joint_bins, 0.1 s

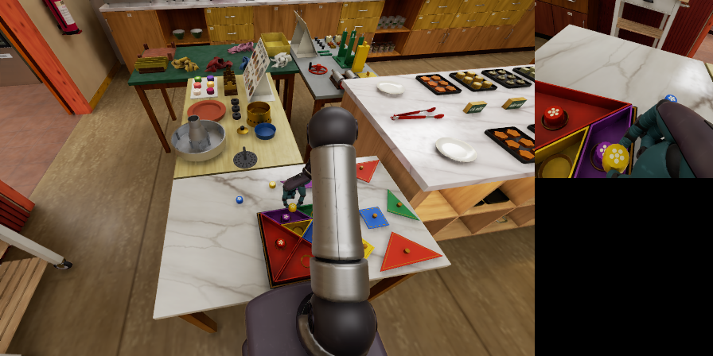R joints 9 58 -14 84 -134 -77 61, 477 -33 93, -38 6 -92, 15 99 0, 15, tips 15 26 124, 15 68 125, 7 44 68, -10 41 61, -21 40 55. Torso joints 724. Base. Camera 19 141 825, 64 -10 -76, -16 -99 0

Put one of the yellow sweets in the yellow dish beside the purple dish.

127 126 128 137 123 132 118 1 128 128 128 128 128 128 128 128 128 128 128 128 128 128 128 129 128 128 128
